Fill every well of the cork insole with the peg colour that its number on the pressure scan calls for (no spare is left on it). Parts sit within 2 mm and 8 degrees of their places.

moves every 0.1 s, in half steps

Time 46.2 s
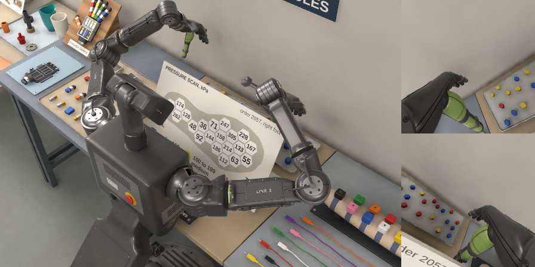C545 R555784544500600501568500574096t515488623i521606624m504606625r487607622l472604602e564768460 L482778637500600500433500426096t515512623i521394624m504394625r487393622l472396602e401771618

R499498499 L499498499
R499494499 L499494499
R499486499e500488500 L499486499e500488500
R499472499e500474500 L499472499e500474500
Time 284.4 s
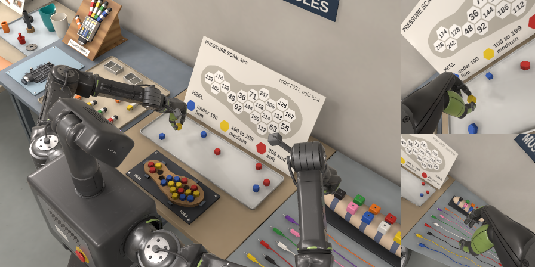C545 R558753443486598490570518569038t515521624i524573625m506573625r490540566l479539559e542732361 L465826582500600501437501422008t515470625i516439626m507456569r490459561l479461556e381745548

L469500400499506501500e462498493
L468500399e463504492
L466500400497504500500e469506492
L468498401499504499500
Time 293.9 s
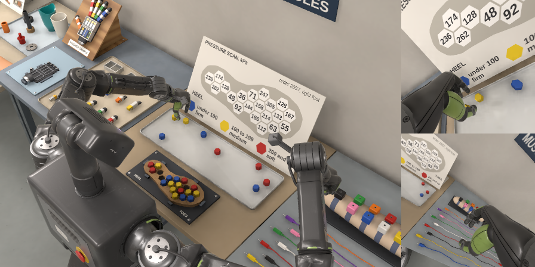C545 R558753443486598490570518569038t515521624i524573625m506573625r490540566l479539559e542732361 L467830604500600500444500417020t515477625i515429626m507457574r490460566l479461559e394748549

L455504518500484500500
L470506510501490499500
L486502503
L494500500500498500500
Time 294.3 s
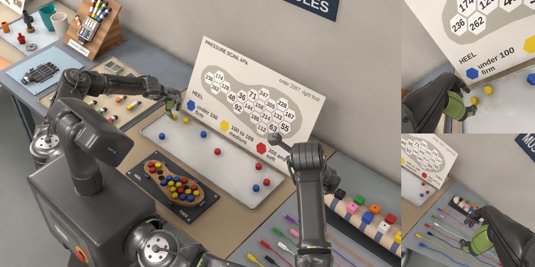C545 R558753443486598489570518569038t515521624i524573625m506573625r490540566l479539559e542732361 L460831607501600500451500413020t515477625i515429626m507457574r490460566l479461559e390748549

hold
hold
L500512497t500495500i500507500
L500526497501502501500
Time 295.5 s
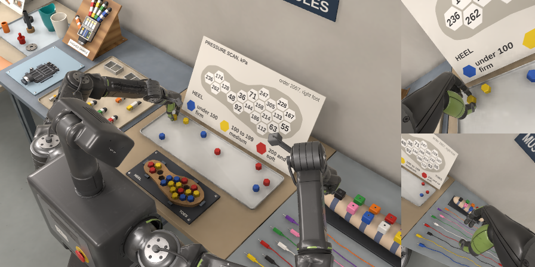C545 R558753443486598490570518569038t515521624i524573625m506573625r490540566l479539559e542732361 L460835607500600500451500413008t515471625i516440626m507457573r490460565l479461558e392751548

L499484499m500500497r500500497
L499468496e497480503
L497460486m500499498r499499498l500499499
L494460469500502500500
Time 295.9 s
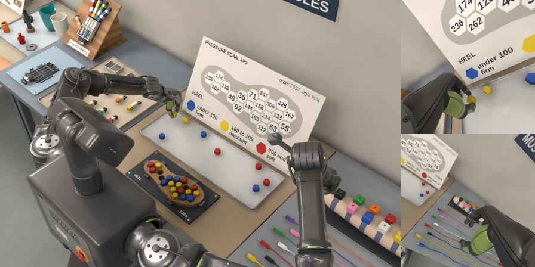C545 R558753443486598490570518569038t515521624i524573625m506573625r490540566l479539559e542731360 L460831607500600500451500413008t515471625i515440626m507457569r491460561l479461556e389747549

L492470445500506500500
L489480425500508500500
L486490408500508500500
L486494397500510500500
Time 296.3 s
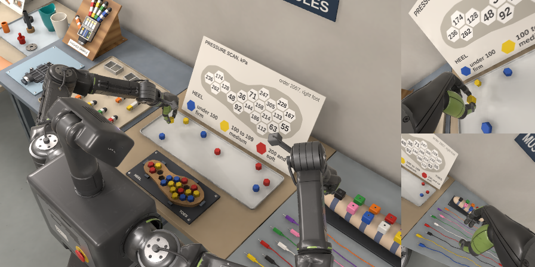C545 R558753443486598490570518569038t515521624i524573625m506573625r490540566l479539559e542732360 L458826591500600501447501416009t515471625i515440626m507456569r490459561l479460556e379744548

L485498393497510500500e462494493
L485500393497510500500
L486500391500510500500
L486498391500510500500
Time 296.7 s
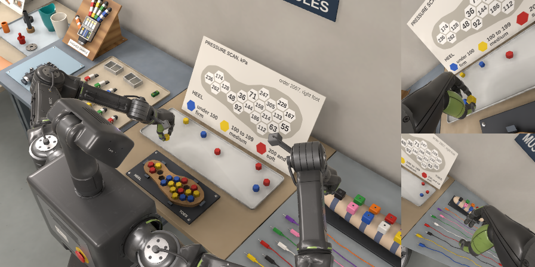C545 R558753443486598489570518569038t515521624i524573625m506573625r490540566l479539559e542732361 L455826568500600501440501420009t515471625i515440626m507456569r490459561l479460556e371744546

L485500393499510501500
L486498394497510500500
L487500404497510500500e501508499
L488502418499508501500e509502503
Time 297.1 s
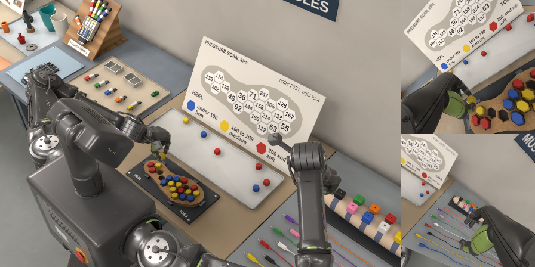C545 R558753443486598490570518569038t515521624i524573625m506573625r490540566l479539559e542732361 L452826545500600500435500424009t515471625i515440626m507456569r490459561l479460556e368746545

L491506438500506500500
L494510460500504500500
L496516482
L496520493
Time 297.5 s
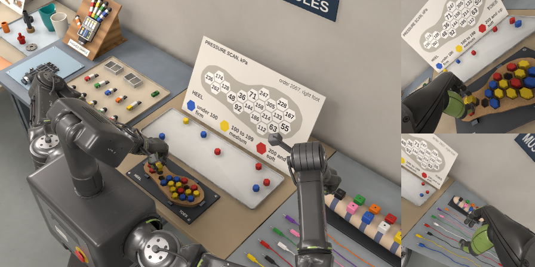C545 R559753443486598490570518569038t515521624i524573625m506573625r490540566l479539559e542732361 L451828536500600501432500426009t515471625i515440626m507456569r490459561l479460556e370748546

L499518499
L499516499
L499510501
L497504500t502495499l500500499
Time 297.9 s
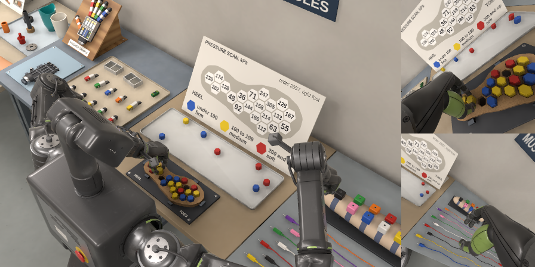C545 R558753443486598489570518569038t515521624i524573625m506573625r490540566l479539559e542732361 L451832536500600500432500426009t515471625i515440626m507456569r490459561l479460556e371750546

L499500499
hold
hold
L499500501500504500500t500496499i500503499
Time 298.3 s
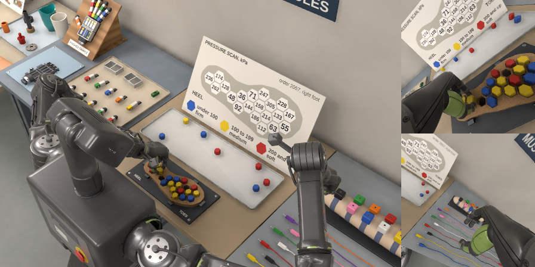C545 R558753443486598490570518569038t515521624i524573625m506573625r490540566l479539559e542732361 L451832536500600500432500426009t516471625i515440626m507456569r490459561l478460555e371750546

L499502501499506499500t500499500i500501500
Lt500501500i500499500
L499498499500502500500t500503500i499497500
Lt500505500i499495500
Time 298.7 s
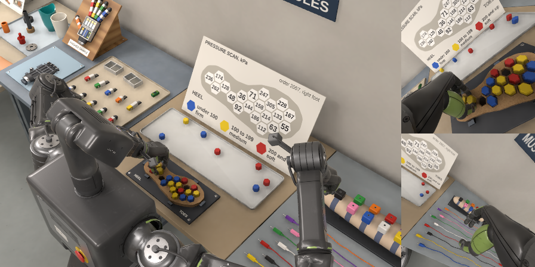C545 R558753443486598490570518569038t515521624i524573625m506573625r490540566l479539559e542732361 L451833536500600500430500428011t516473625i515438626m507456569r490459561l478460555e370750545

Lt500508499i500488499m500500502r500500502l500500502
Lt500504500i500491500l501501503
Lt500501500i500495500
Lm499500502r500500502l501501503
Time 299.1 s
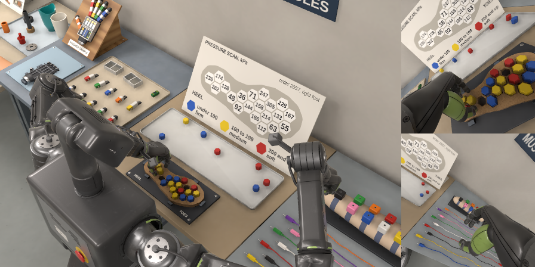C545 R558753443486598490570518569038t515521624i524573625m506573625r490540566l479539559e542732361 L451833536500600500430500429021t516478625i515429626m507456571r490459563l479461558e370750545

Lm499500502r500500502l500500502
L497496500r500500502
L497484500m500500502
L496472496r500501501
L477478483m500500502
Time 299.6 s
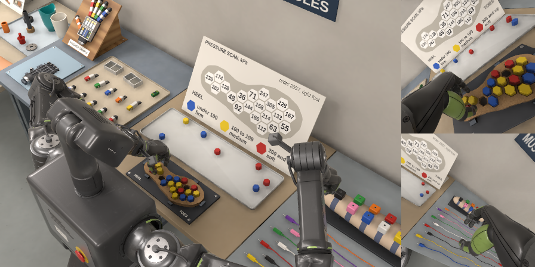C545 R558753443486598489570518569038t515521624i524573625m506573625r490540566l479539559e542732361 L451830536500600500430500429020t516478625i515429626m506456573r490459565l478461559e369749545

L460490475
L469500481
L489504492
L497510500
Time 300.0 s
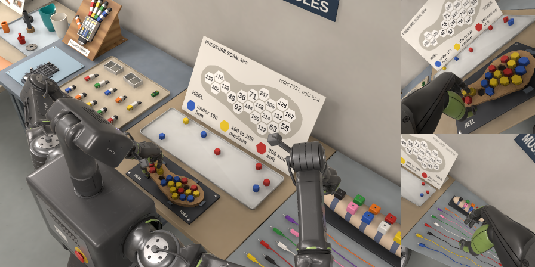C545 R558753443486598490570518569038t515521624i524573625m506573625r490540566l479539559e542732361 L445829532500600500430500429020t516478625i515429626m506456574r490460566l478461559e364749543

L500512500
L499518499e513502504
L497520497
L497524497i501500500
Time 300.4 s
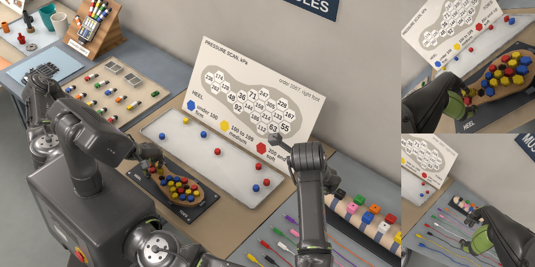C545 R558753443486598490570518569038t515521624i524573625m506573625r490540566l479539559e542731361 L446831533501600501430502429020t516478625i515429626m506456574r490460566l478461559e365749544

L497526497i501500500
L494526497
hold
Li500497501
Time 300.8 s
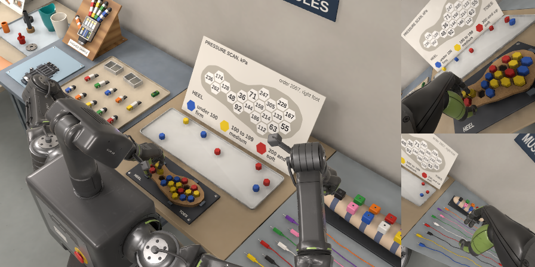C545 R558753442486598490570517569038t515521624i524573625m506573625r490540566l479539559e542731361 L447831533502600502430503429019t516478625i515432624m506456574r490460566l478461559e365750544

hold
L491520494i500496502
L491506494i500495502
L493492496
L493490496i500497501
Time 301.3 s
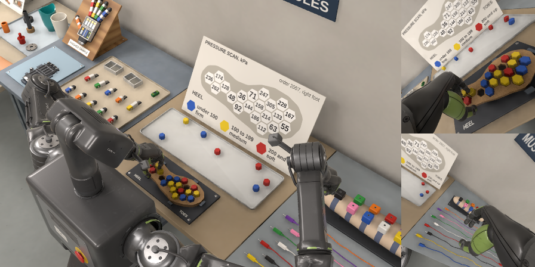C545 R559753443486598490570518569038t515521624i524573625m506573625r490540566l479539559e542732361 L446830533501600501430501429021t516478625i515428626m506456574r490460566l478461559e365749544

L494492494i500500501
L494498494i500502500
L496502496i500503499
L499510499
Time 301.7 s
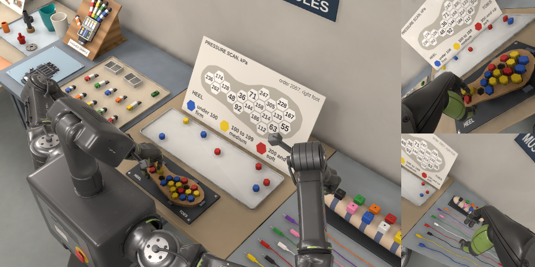C545 R558753443486598489570518569038t515521624i524573625m506573625r490540566l479539559e542731361 L445830532500600500430500429021t516478625i515428626m506456574r490460566l478461559e364749544

L500516500
L500520500
L499524499i500497501
L497522500
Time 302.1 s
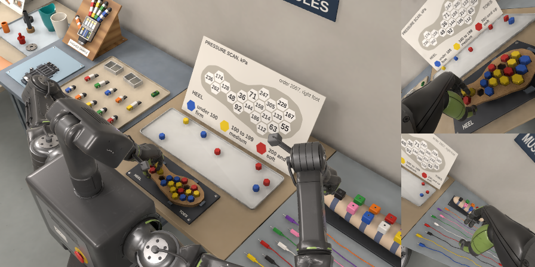C545 R558753442486598490570517569038t515521624i524573625m506573625r490540566l479539559e542731361 L446831533501600502430502429017t516478625i515435623m506456574r490460566l478461559e365750544

Li499492503
Li499491503
Li499489503
L494518497i499487503
L494504497i499486503
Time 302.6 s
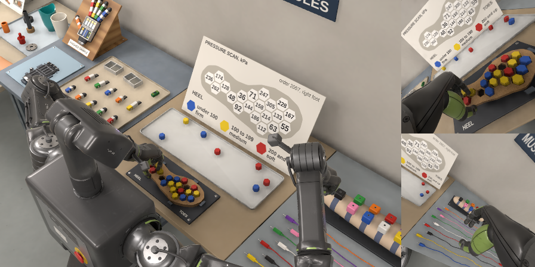C545 R558753442486598490570517569038t515521624i524573625m506573625r490540566l479539559e542731361 L446831533502600502430502429017t516477625i515435624m506456574r490460566l478461559e365750544

L497490497i499485503
L511484500497498503500i499487502
L527484495499494501500i500499500e537494514
L547488490500488500500i500507499e572500520
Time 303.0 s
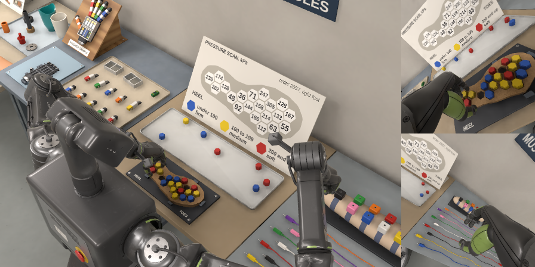C545 R558753443486598489570518569038t515521624i524573625m506573625r490540566l479539559e542732361 L449829532500600500432500427024t516477625i515421627m506456574r490460566l478461559e368749545

L565494485501484501500i500508498
L582496485501482501500
L592498483500480500500
L596498482500478500500i500501500e623516497
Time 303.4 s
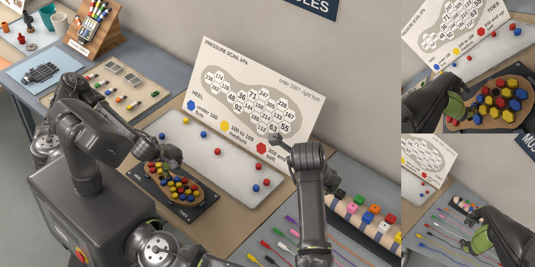C545 R559753443486598489570518569038t515521624i524573625m506573625r490540566l479539559e542732361 L466828529500600500442500418020t516478625i515429625m506456574r490460566l478461559e391752548

L595498483500478500500e619514487
L597498483501478499500e614516477
L595498483501478499500e609516469
L595496483501478499500
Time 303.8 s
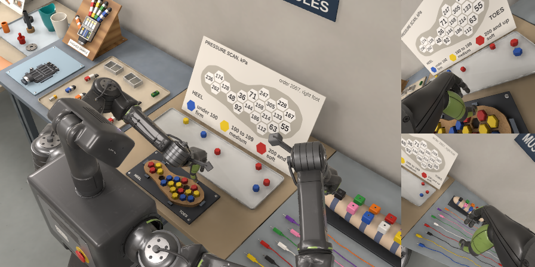C545 R559753443486598490570518569038t515521624i524573625m506573625r490540566l479539559e542732361 L487828525500600500457500410020t516477625i515429625m506456574r490460566l478461559e416756544

L595498483500478500500
L595498483500478500500
L596498485501478499500
L596498485501478499500e588508432
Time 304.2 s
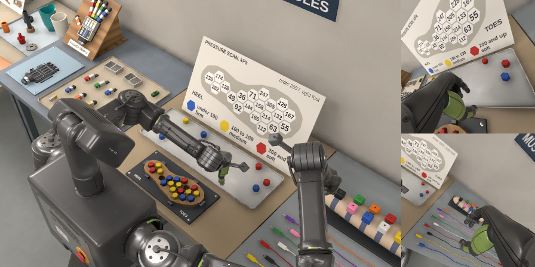C545 R559753443486598490570518569038t515521624i524573625m506573625r490540566l479539559e542732361 L509828522499600500473499404020t516477625i515429625m506456574r490460566l478461559e437760533

L592498483501480499500e584506425
L586500486503482497500e575514420
L572506489501484499500e560528419
L551512494501488499500e542534429
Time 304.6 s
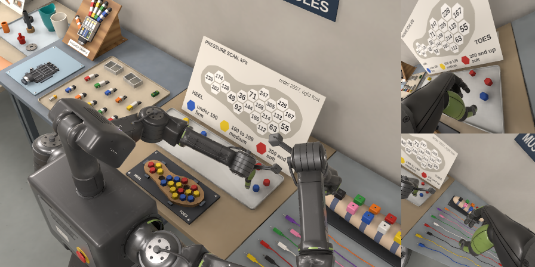C545 R559753443486598490570518569038t515521624i524573625m506573625r490540566l479539559e542732361 L528829518499600500487500401020t516477625i515429625m506456574r490460566l478461559e453763516

L530516498501492499500e525530446
L513512501
hold
hold
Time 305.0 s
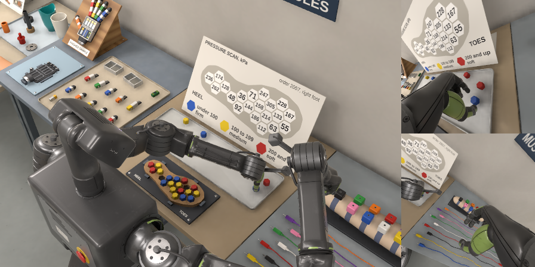C545 R559753443486598490570518569038t515521624i524573625m506573625r490540566l479539559e542731361 L533832518499600500490500400020t516477625i515429625m506456574r490460566l478461559e456767509

hold
hold
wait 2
L496498501
hold
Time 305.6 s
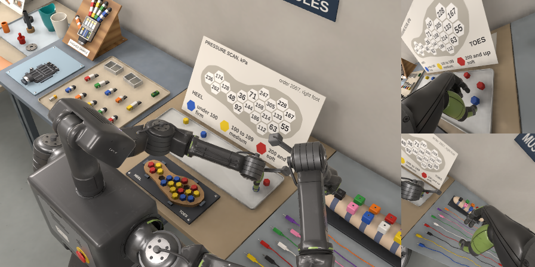C545 R559753443486598490570518569038t515521624i524573625m506573625r490540566l479539559e542731361 L533832518500600500490500400020t516477625i515429625m506456574r490460566l478461559e456767509

hold
hold
L497512497500498500500t499495500i500505500
L499524496
L499518496t500495500i500506500
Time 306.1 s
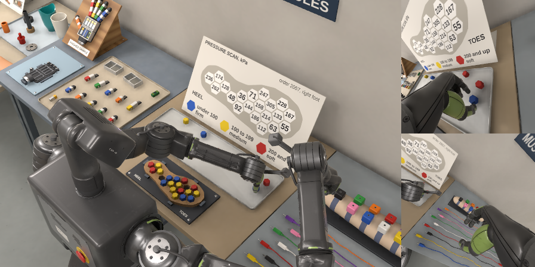C545 R559753443486598490570518569038t515521624i524573625m506573625r490540566l479539559e542731361 L533834518500600500491500400017t515475625i515431626m506456574r490460566l478461559e457768507

Lt500495500i500506500
Lt500495500i500506500
Lt500495500i500506500
Lt500499500i500503500
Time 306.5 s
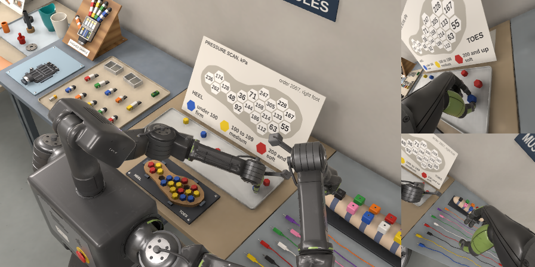C545 R559753443486598490570518569038t515521624i524573625m506573625r490540566l479539559e542731361 L533836517500600500491500400008t515470625i515438626m506456574r490460566l478461559e457769507

Lt501495498i501505498m500500499r500500499l501500499
Lm500500497r500500497l501500498
L497496500t500492498i501507498l501500497
L497484500t500493499i501506499m500500497r500500497
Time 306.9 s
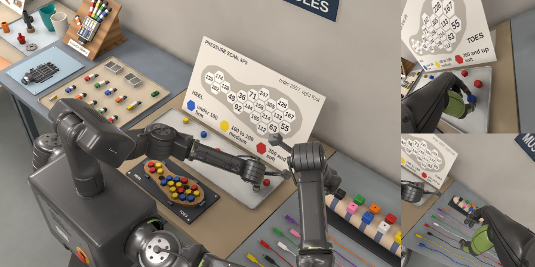C545 R559753443486598490570518569038t515521624i524573625m506573625r490540566l479539559e542731361 L533836517500600500491500400008t515470624i516438625m506456572r490460563l479461557e457769507

L496468501m500500497r500499498l500499498
L484460502499504499500m500500497r500499498
L469460503500508500500
L446468509500512500500
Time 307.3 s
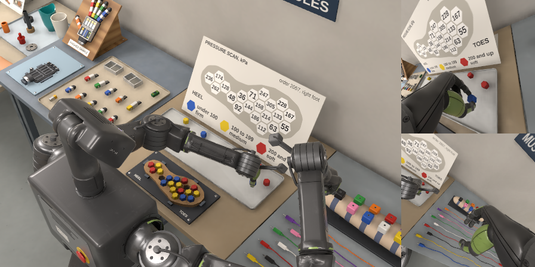C545 R559753443485598490570518569038t515521624i524573625m506573625r490540566l479539559e542731361 L529827518500600500487500401007t515469625i516438626m506456569r490459561l479460555e453766513

L427478512500516500500
L408490514499520501500e425494580
L397498514499524501500e413494577
L394500514499524501500e406494570
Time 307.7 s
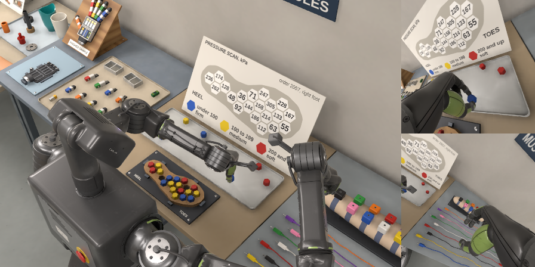C545 R559753443485598490570518569038t515521624i524573625m506573625r490540566l479539559e542732361 L512826521500600500474500404007t515469625i516438626m506456569r490459561l479460555e437765531

L394500514499524501500e403490562
L393500515499526501500
L394498514500526500500
L394498514500524500500
